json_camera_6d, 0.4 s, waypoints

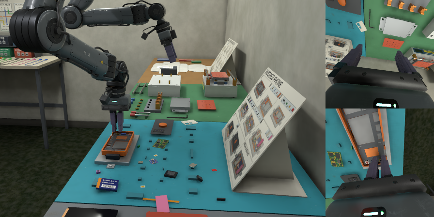R -164 70 1080, -1 95 31, -100 -3 8, 12. L 46 -226 1331, 34 90 27, 7 -31 95, 94. Base. Camera 458, 1 -95 -31
{"right": {"position": [-0.164, 0.070, 1.080], "rotation": [-0.090, 0.307, -0.947, -0.996, -0.033, 0.083], "gripper": 0.012}, "left": {"position": [0.046, -0.226, 1.331], "rotation": [-0.939, 0.300, 0.172, 0.075, -0.309, 0.948], "gripper": 0.094}, "base": [0.000, 0.000, 0.000]}

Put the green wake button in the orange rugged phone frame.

{"right": {"position": [-0.142, 0.074, 1.064], "rotation": [-0.465, 0.260, -0.846, -0.885, -0.143, 0.442], "gripper": 0.012}, "left": {"position": [0.046, -0.226, 1.331], "rotation": [-0.939, 0.300, 0.171, 0.074, -0.309, 0.948], "gripper": 0.094}, "base": [0.000, 0.000, 0.000]}
